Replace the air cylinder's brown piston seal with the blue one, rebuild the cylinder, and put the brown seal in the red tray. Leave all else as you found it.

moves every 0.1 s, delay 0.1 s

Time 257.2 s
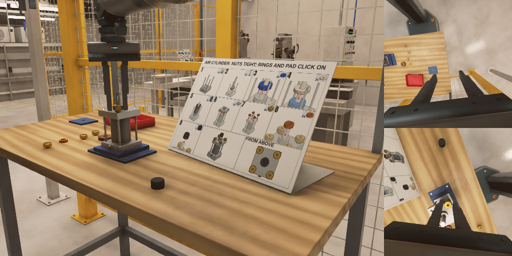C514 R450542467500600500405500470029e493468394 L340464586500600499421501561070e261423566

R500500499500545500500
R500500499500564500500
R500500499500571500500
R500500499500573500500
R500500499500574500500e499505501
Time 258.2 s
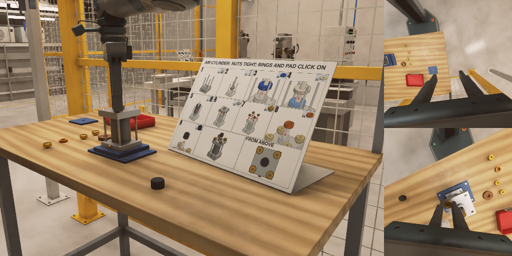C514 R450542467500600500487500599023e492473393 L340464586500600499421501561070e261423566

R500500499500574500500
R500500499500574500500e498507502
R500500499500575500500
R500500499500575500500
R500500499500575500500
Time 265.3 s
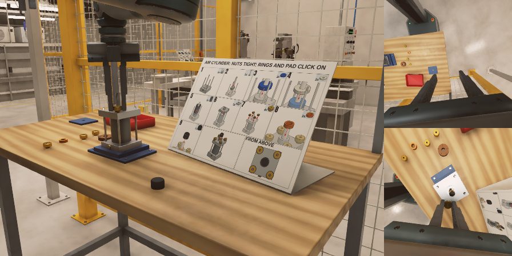C514 R450542467500600500600500500023e491478393 L340464586500600499421501561070e261424566

R500500499500574500500
R500500499500574500500
R500500499500575500500e497509502
R500500499500575500500
R499500499500575500500
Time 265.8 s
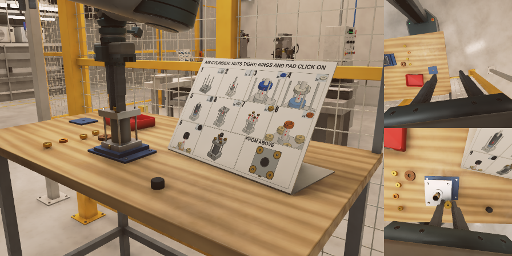C514 R450542467500600500554500416023e490481392 L340464586500600499421501561070e261423566

R499500499500574500500e497508503
R499500499500574500500
R499500499500567500514
R499500499500532500507
R499500499500491500500
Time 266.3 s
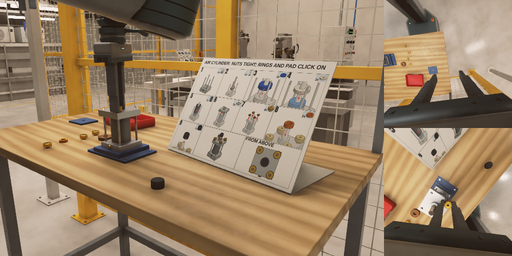C514 R450542467500600500462500408032e489485392 L340464586500600499421500561070e261423566

R500499499500457500500
R500499499500440500500e503490502
R500499499500434500500
R500499499500432500500
R500499499500432500500
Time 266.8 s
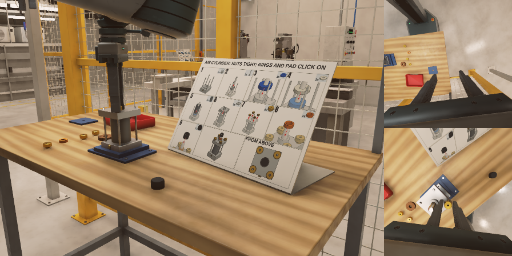C514 R450542467500600500518500402030e490482393 L340464586500600499421500561070e261423566

R499499499500432500500
R499499499500432500500
R499499499500432500500e502491503
R500499499500432500500
R500499499500432500500
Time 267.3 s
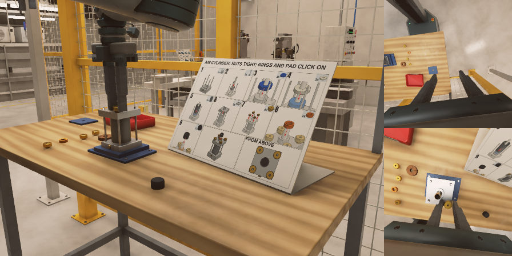C514 R450542467500600500589499454030e491479393 L340464586500600499421500561070e261423566

R500499499500432501500
R499499499500432501500
R500499499500432501500
R500499499500435500500e502493501
R500499499500452500500
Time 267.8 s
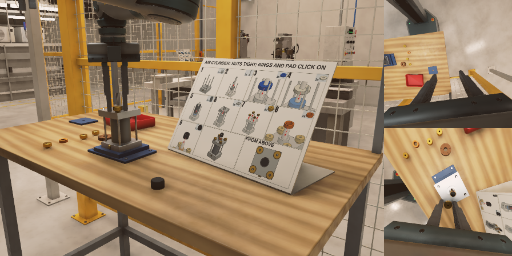C514 R450542467500600500591500542030e492476393 L340464586500600499421500561070e261423566

hold
hold
hold
hold
hold
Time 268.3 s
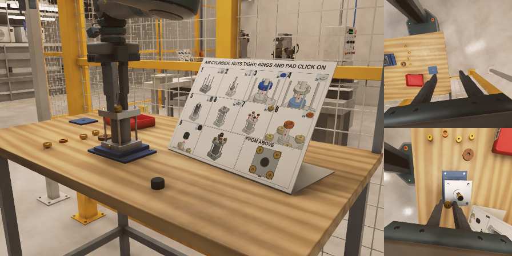C514 R450542467500600500572500569030e492475393 L340464586500600499421501561070e261423566

R499500499501520500470
R499500499501540500500
R500500499500558500500e499505500
R500500499500565500500
R500500499500567500500
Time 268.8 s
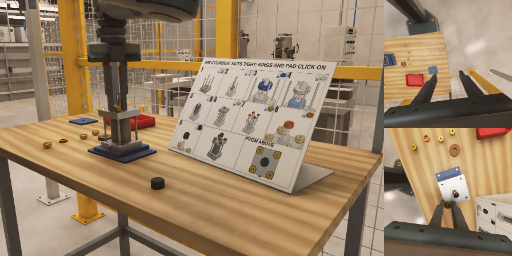C514 R450542467500600500596500527023e492477393 L340464586500600499421501561070e261423566

R500500499500568500500
R500500499500568499500
R500500499500568499500e498507503
R500500499500568499500
R500500499500568499500
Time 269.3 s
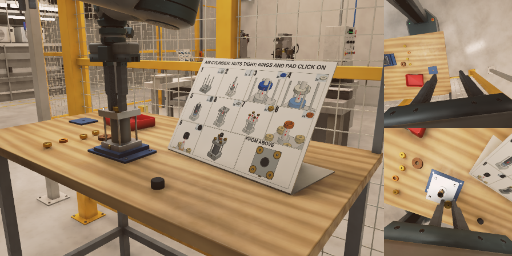C514 R450542467500600500580500440023e491480392 L340464586500600499421501561070e261423566

R500500499500568500500
R500500499500568500500
R500500499500568500500e498507501
R499500499500568500500
R499500499499568500500
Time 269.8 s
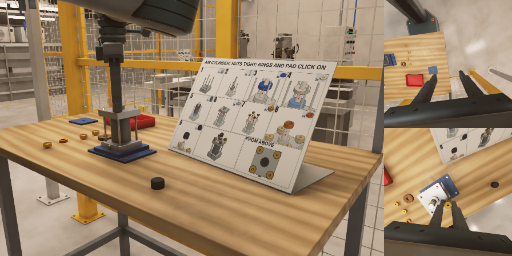C514 R450542467500600500502500400023e490483392 L340464586500600499421501561070e261423566

R499500499499565500500
R499500499499548500500
hold
R500500499500512500500
hold
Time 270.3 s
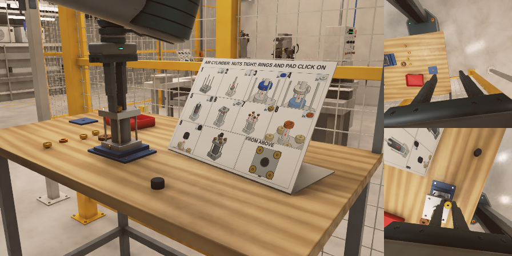C514 R450542467500600500445500416023e489485392 L340464586500600499421500561070e261423566

hold
hold
R500500499500500500515
R500500499500500500508
R499497499500499500500
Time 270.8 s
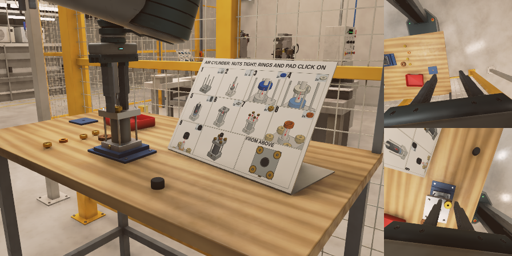C514 R450542467500600500444500417031e489485392 L340464586500600499421501561070e261423566

R499486499500495500500
R497472500500489500505
R489459503500472500500
R478453508500456500500e506474532
R462467514500443500500e504474546
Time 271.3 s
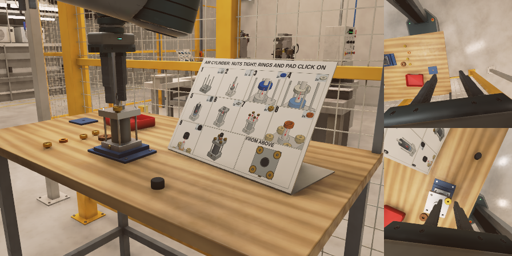C514 R447532468500600500465500406036e491481396 L340464586500600499421500561070e261423566

R449487519500437500500e499484557
R442510521499435500500
R440525521499434500500
R442534520500434500500
R444539520500434501500
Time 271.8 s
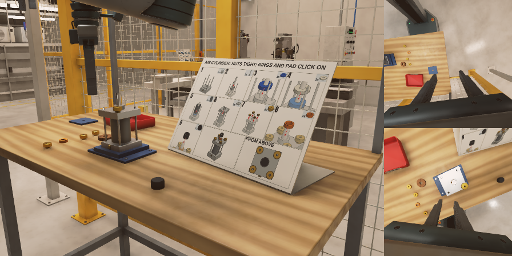C514 R427534476501600499548499413036e488481419 L340465586500600499421501561070e261423566

R445542519501434501500e476526550
R447544519501434501500e473523549
R448545518501434501500
R448546518500434501500
R449547518500434501500
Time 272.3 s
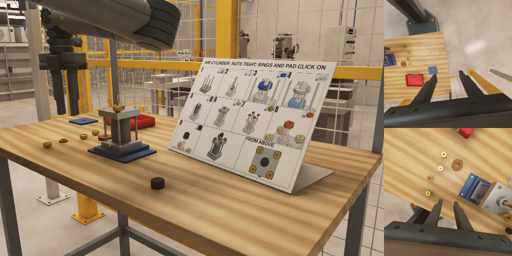C514 R404553484500600499600500492036e477490439 L340464586500600499421500561070e261423566

R450546518501433501500
R455540515501433501500e471508540
R463532512501437501500
R476520508501454500500
R487510504501473500500
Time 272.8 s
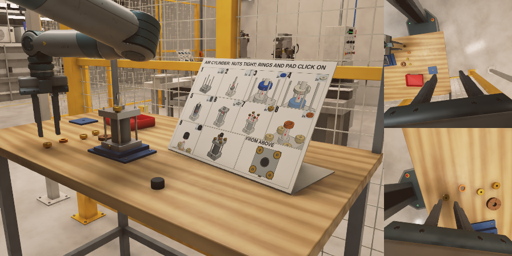C514 R389567490500600499578500563036e466494454 L339465586500600499421501561070e261423566

hold
hold
hold
hold
hold
hold
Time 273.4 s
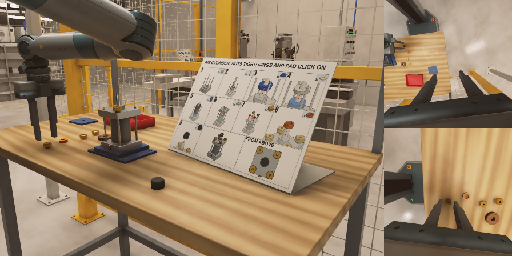C514 R388568490501600500571500570036e465494456 L340464586500600499421501561070e261423566

R500507499
R501514499
R501519499
R501517499
R500511498
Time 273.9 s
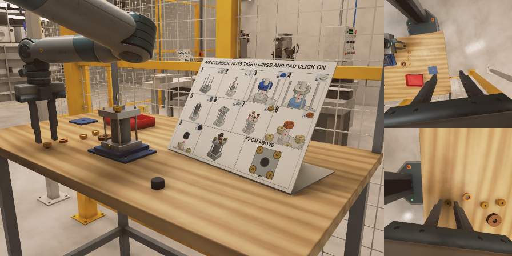C514 R388572490501600500571500570036e464496455 L340464586500600499421501561070e261423566

hold
hold
R500500499
R500500499500500500464
hold
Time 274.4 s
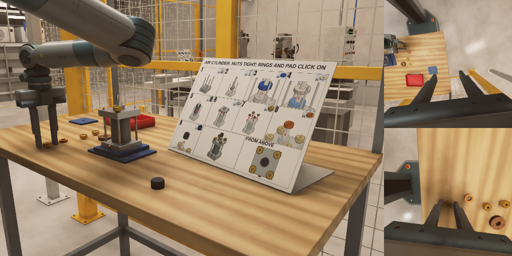C514 R388574490500600500571500570034e464497454 L340464586500600499421501561070e261423566

hold
hold
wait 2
R503487499500487501500
R507475499500474501500
R517460499500457500500
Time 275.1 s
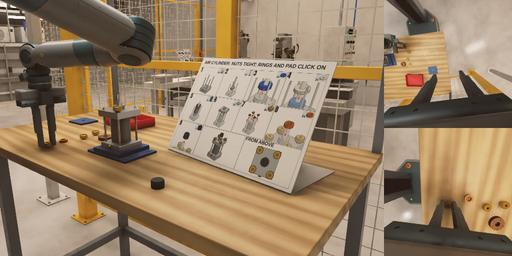C514 R389571490500600500564500577024e465495455 L340465586500600499421501561070e261423566

R527453497500446500500
R537450497500440500500
R544451496499437500500
R548455496499437500500e531438474
R550459496499437500500e529439470
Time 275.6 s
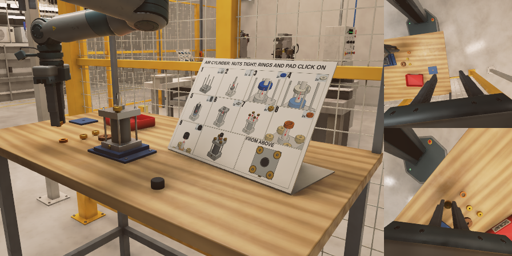C514 R404552490500600500484500599024e476472451 L340464586500600499421501561070e261423566

R551464497499438500500e526442467
R552467497500440500500e523448463 Le503500501
R553471497500441500500
R554475497500442500500
R555480496500443500500
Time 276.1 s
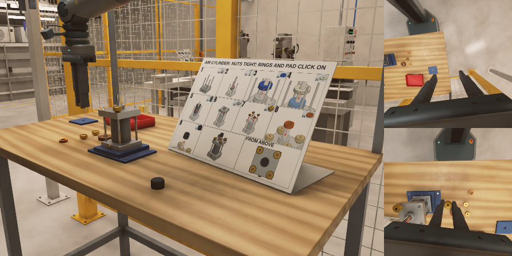C514 R423541489500600500422500563024e486453436 L340464586500600499421501561070e261423566

R556485496500443500500
R555491496500443500500
R551498497500440499500e509494469
R543503497500442499500e506497477
R529504498500457499500e503496488
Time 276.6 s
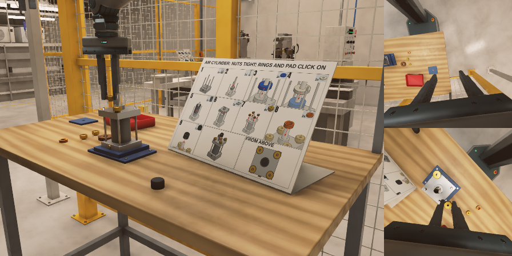C514 R443538489499600500400499490024e491448421 L340465586500600499421501561070e261424566

Re502500493
hold
hold
hold
hold
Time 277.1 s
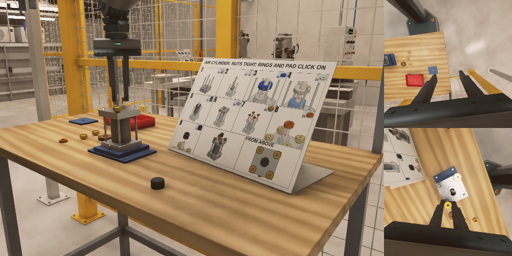C514 R447539488500600500405500470024e491448419 L340464586500600499421501561070e261424566

hold
R500501499
R499505499
R499509499
R499508498
R500505499
hold
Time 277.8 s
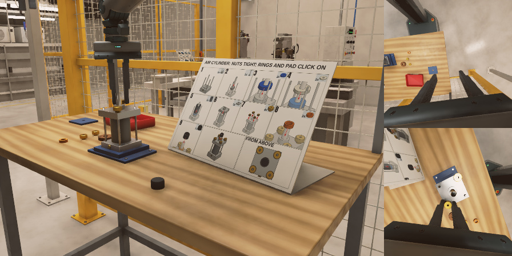C514 R447541488500600500405500470024e491449420 L340464586500600499421501561070e261424566

hold
hold
R499502499501522500500
R499502499501544500500e500503500
R499502499501563500500
R499502499500570500500
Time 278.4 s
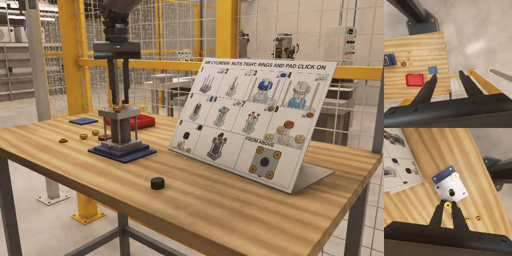C514 R447541488500600500400500494024e491450420 L340464586500600499421501561070e261424566

R499502499500573500500
R500502499500574500500e500505501
R500502499500575500500
R500502499500575500500
R500502499500575500500
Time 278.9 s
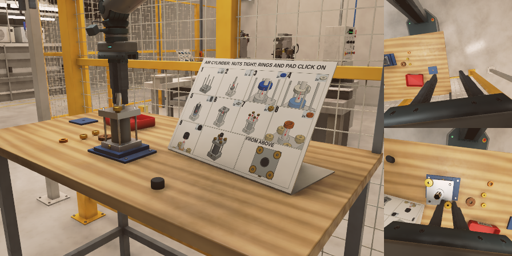C514 R447541488500600500447500585024e491452419 L340464586500600499421501561070e261423566

R500502498500575500500e500507500
R500502498500575500500
R500502498500575500500
R500502498500574500500
R500502498500574500500e500507500
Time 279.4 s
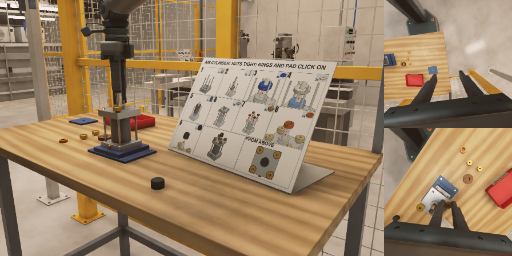C514 R447541489500600500533500594024e491454418 L340465586500600499421501561070e261423566

R500502498500574500500
R500502497500575500500
R500502497500575500500e500505500
R500502497499575500500
R500502497499575500500
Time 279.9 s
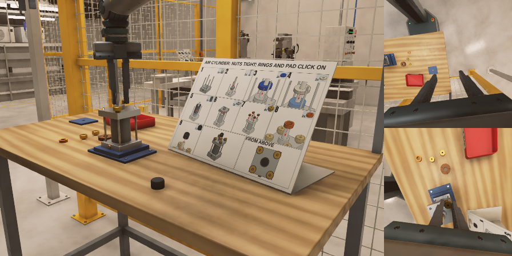C514 R447541489500600501597500524024e491456418 L340465586500600499421501561070e261424566

R499502497499575500500
R499502497500575500500
R499502497500575500500e499508501
R499502497500574500500
R499502497500574500500
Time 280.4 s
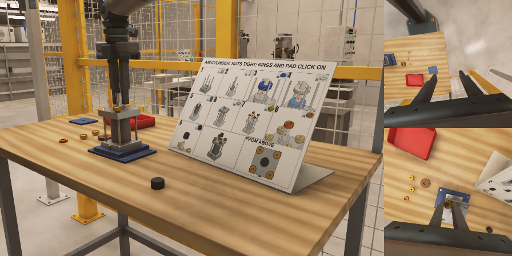C514 R447541489500600500565500424024e491459417 L340464586500600499421501561070e261423566

R499502497500574500500e499508501
R499502497500575500500
R498502498500575501500e499508501
R498502498500568501515
R498502498500530501506
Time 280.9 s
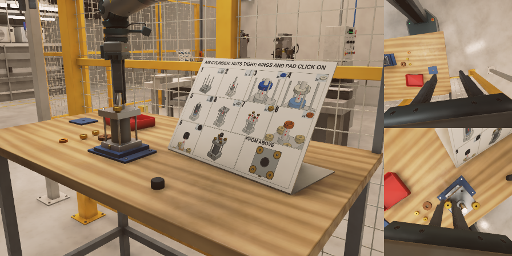C514 R447541489500600500482500402026e491461417 L340464586500600499421501561070e261423566

R499502497499487500500e500498502
R499500498500452500500
R500499499500434500500
R500499499500428500500
R500499499500426500500e500492503
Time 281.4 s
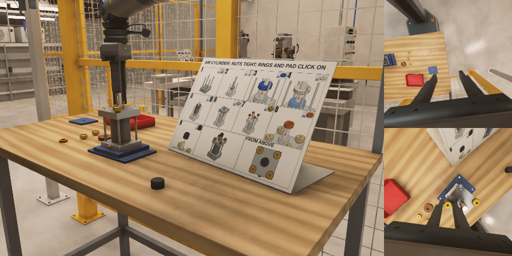C514 R447542488500600500510500400030e491460417 L340464586500600499421501561070e261423566

R500498499500426500500
R499498499500426500500
R499498499500426501500
R500499499500425501500e500493502
R500499499500425501500
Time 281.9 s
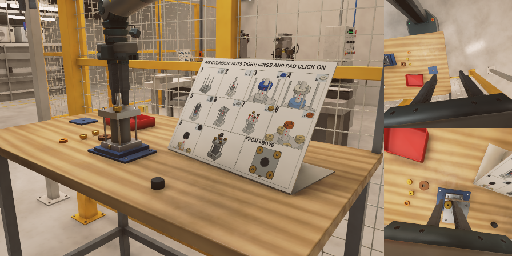C514 R447542488500600500589500454030e491458418 L340464586500600499421501561070e261424566

R500499499500425500500
R500499499500426500500
R500499498500426500500e500496501
R500499498500426500500
R499499498500426501500e500492502
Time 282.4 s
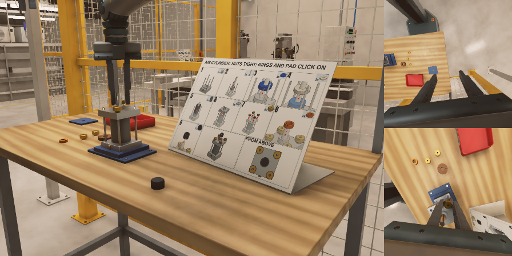C514 R447542488500600500587500550030e491455418 L340464586500600499421501561070e261423566

R499500499500425501500
R499499499500425501500
R500499499500425500500
R500498499500426500500e499494503
R500499499500426500500
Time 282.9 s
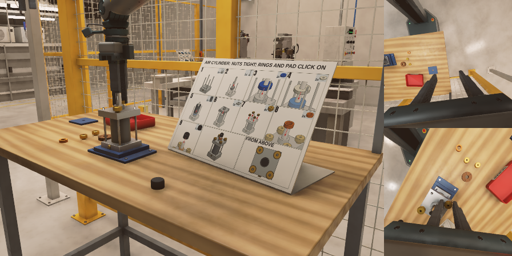C514 R447542488500600500504500600030e491453419 L340464586500600499421501561070e261424566

R500499499500426500500
R500499499500426500500e499496503
R500499499500426500500
R500499499500425500500e499495503
R500498499500425500500
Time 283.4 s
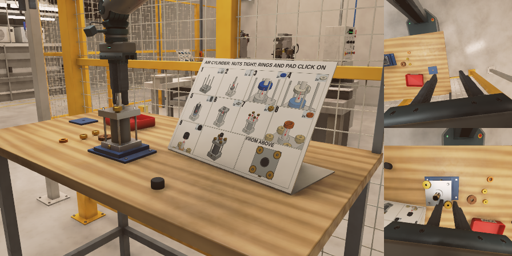C514 R447541488500600500419500558030e491451419 L340465586500600499421501561070e261424566

R500499498500425500500e499495503
R499499498500429500500
R499499498500448500500
R500499499500470500500
hold
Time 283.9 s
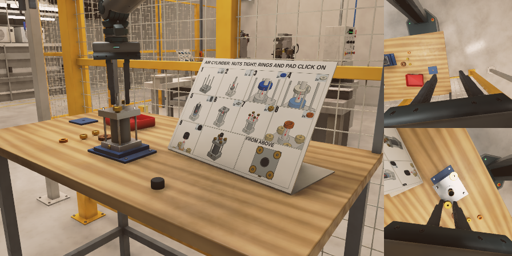C514 R447541488500600500404500472030e491450420 L340464586500600499421501561070e261424566

R500499499500496500500
hold
hold
R500500499500522500470e500501501
R500500499500545500500
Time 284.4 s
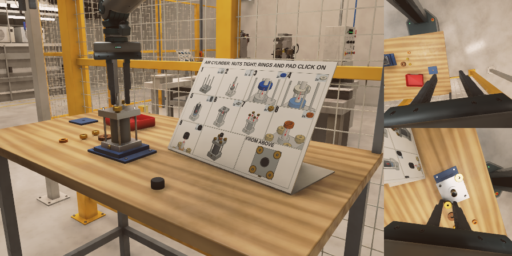C514 R447541488500600500405500469024e491450420 L340464586500600499421501561070e261424566

R500500499500564500500
R500500499500571500500e500503501
R500500499500573500500
R500500499500574500500
R500500499500575500500
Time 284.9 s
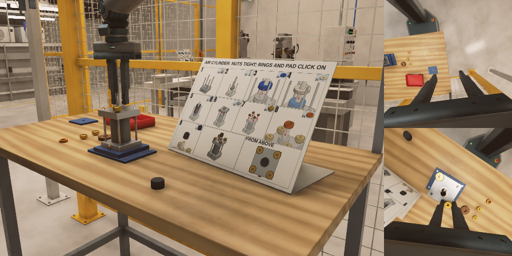C514 R447541488500600500412500547024e491451419 L340464586500600499421501561070e261423566

R500500499500575500500e500506499
R500500499500575500500
R500500499500574499500
R500500499500574499500e500505501
R501500498500574499500
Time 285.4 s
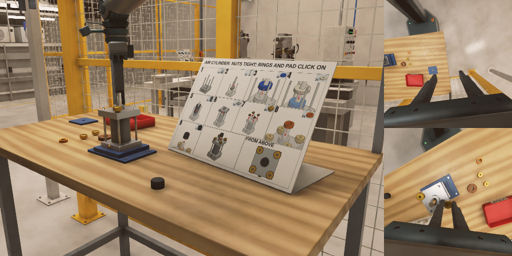C514 R447541489500600500492500600024e491453419 L340464586500600499421501561070e261423566

R501500498500575500500
R501500498500575500500e500504500
R500500498500575500500
R500500498500574500500
R500500498500574500500
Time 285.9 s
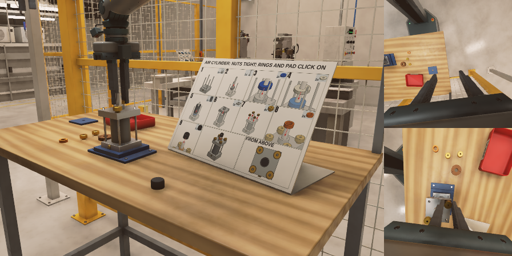C514 R447541489500600500580500560024e491455418 L339465586500600499421501561070e261424566

R500500498500574500500e500505500
R500500498500575500500
R500500498500575500500
R500500498500575500500
R499500498500574500500e499506502
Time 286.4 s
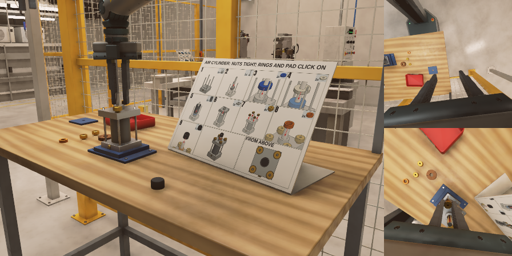C514 R447541489500600500594500465024e492458417 L340464586500600499421501561070e261424566

R499500498500574500500
R499500498500574500500
R499500498500575500500
R499500498500575500500e499508501
R499500498500575500500
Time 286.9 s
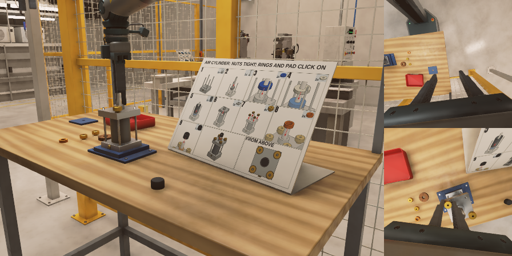C514 R447541489500600500512500401024e491460417 L340464586500600499421501561070e261424566

R499500498500567500515
R499500498500530500506e499503502
R499500497499487500500
R499500498500451500500
R499499499500434500500e500493503
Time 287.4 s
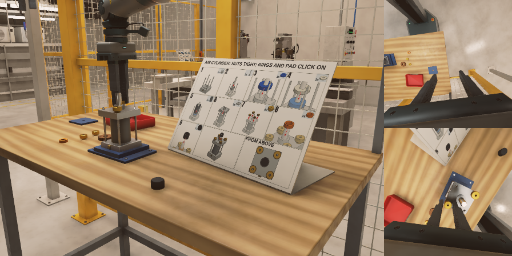C514 R447542488500600500473500404030e491461417 L340464586500600499421501561070e261423566

R500499499500427500500
R500499499500426500500
R500499500500426500500e500492503
R500499499500426500500
R500499499500426500500
